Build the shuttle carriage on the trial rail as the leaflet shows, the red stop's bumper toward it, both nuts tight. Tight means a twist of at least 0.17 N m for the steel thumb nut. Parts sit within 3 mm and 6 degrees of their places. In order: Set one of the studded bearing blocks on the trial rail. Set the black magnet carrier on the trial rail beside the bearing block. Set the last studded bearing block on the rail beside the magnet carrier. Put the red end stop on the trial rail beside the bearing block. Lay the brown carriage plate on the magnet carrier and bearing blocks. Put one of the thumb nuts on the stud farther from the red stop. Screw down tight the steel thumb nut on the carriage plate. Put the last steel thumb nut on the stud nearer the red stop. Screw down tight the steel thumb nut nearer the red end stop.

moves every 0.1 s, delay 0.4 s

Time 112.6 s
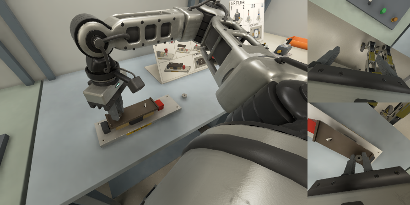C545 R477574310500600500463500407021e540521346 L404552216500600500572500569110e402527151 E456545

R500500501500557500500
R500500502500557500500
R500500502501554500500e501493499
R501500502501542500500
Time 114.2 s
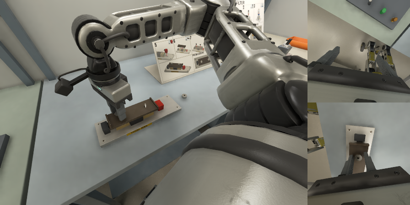C545 R477574311500600500426500567031e541516345 L404553216500600500572500569110e402527151 E456545

R500500499500442500500e499502500
R500500500500442500500
R500500500500442500500
R500500500500443500500
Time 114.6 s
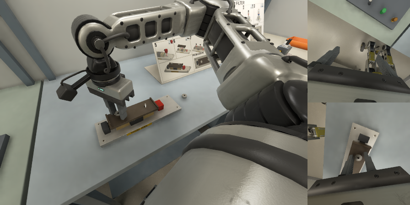C545 R477574311500600500408500538031e540518345 L404553216500600500572500569110e402527151 E456545

R500500500500443500500
R500500500500442500500e501503501
R500500500500442500500
R500500499500442500500
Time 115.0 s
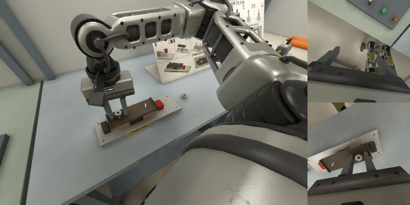C545 R477574311500600500411500454031e540519345 L404552216500600500572500569110e402527151 E456545

R500500499500442500500
R500500500500442500500e501503501
R500500500500442500500
R500500500500442500500
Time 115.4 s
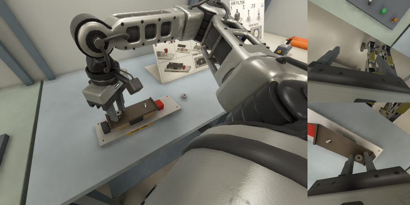C545 R477574311500600500476500403031e540521346 L404552216500600500572500569110e402527151 E456545

R500500500500442500500
R501500500500443500500e500503500
R500500500500443500500
R500500500500442500500
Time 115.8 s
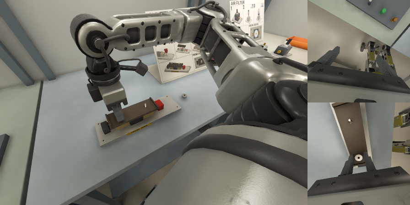C545 R477574310500600500559500419031e539523346 L404552216500600500572500569110e402527151 E456545

R500500501500442500500
R500500501500442500500e500502500
R500500500500442499500
R500500500500442500500
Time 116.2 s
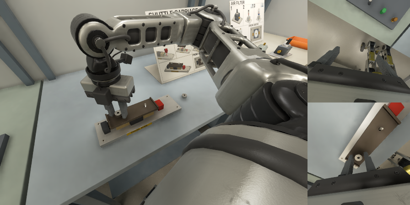C545 R477574310500600500600500491031e539525346 L404552216500600500572500569110e402527151 E456545

R500501500500442500500
R500500500500442500500e499502500
R500500500500445500500
R500500500500458500500
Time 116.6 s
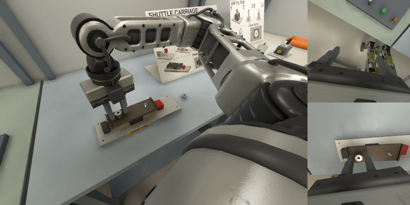C545 R477574311500600500571500570031e539527346 L404552216500600500572500569110e402527151 E456545

R500500500501473500469
R500500500501486500500
hold
hold
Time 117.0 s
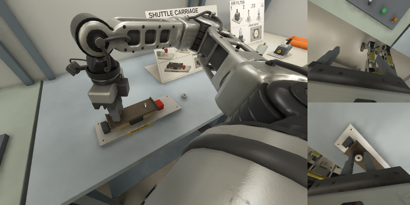C545 R477574311500600500504500600031e539528346 L404552216500600500572500569110e402527151 E456545

R500500500500505500500
R500500500500524500500
R500500500499546500500e502496500
R500500500499556500500
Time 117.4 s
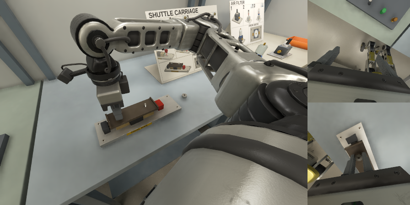C545 R477574311500600500469499595021e539529346 L404552216500600500572500569110e402527151 E456545

R500500500500558500500
R500500500500558500500
R500500500500558500500e502494500
R500500500500558500500
